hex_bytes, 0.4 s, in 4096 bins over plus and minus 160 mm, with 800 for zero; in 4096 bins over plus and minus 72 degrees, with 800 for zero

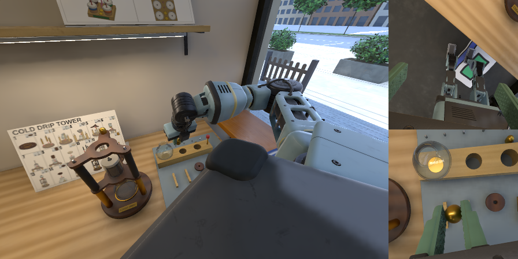R -69 398 434, -18 93 33, 87 0 50, 20. L -323 167 -24, 0 100 0, 64 0 77, 110. Base. Head -50 38. Camera 634, 0 62 79, 100 0 0

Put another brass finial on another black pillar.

8C543F506828802796E66800800800800800800000800800800800800
